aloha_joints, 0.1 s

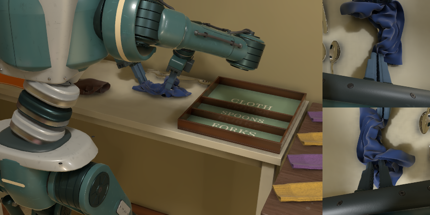R joints 61 40 -77 91 81 -69 -50, 482 -132 38, 2 34 -94, 99 9 5, 12. L joints 64 16 -82 67 89 -62 -70, 512 -22 18, -5 -47 -88, -92 37 -14, 2. Torso joints 377. Base. Camera -886 -650 719, 82 33 -46, 38 -93 1
[1.111, 0.272, -1.432, 1.162, 1.545, -1.078, -1.220, 0.02, 1.057, 0.705, -1.341, 1.585, 1.408, -1.196, -0.866, 0.11, 0.377, 0.000, 0.000, 0.000]

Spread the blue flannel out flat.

[1.110, 0.271, -1.433, 1.160, 1.545, -1.076, -1.221, 0.03, 1.052, 0.702, -1.343, 1.575, 1.406, -1.191, -0.873, 0.14, 0.376, 0.000, 0.000, 0.000]
